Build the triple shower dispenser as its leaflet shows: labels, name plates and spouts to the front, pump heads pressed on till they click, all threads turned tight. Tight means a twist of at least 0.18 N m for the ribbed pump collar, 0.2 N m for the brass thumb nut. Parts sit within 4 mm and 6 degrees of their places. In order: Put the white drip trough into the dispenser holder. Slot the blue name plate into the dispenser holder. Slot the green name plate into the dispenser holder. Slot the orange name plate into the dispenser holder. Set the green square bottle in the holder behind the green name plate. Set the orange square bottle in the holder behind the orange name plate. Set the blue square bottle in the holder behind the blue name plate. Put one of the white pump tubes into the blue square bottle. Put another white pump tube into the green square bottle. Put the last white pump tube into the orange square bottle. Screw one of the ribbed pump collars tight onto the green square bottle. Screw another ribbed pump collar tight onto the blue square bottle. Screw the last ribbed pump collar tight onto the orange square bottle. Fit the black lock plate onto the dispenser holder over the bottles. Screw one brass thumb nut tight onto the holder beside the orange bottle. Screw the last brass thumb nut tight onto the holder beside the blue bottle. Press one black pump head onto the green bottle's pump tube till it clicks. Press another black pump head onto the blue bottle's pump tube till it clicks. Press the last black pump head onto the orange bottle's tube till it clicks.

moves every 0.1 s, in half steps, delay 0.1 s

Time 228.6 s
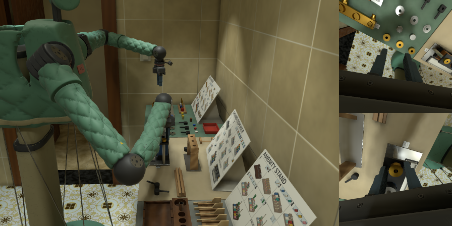C521 R491672602500600499418500442035e460641482 L483633737500600500531500405035e376560802

R498498498502388500500
R498496498502386502500
R498496498500386500500
R498496498500384500500
R498498498500386500500
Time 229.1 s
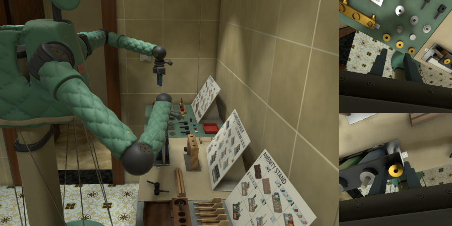C521 R491672602500600500506500400035e469628478 L483633737500600500531500405035e376560802

R498496496500384500500
R498496496500384500500
R498496498500384502500e532448502
R498498498500386502500
R498498498500386500500
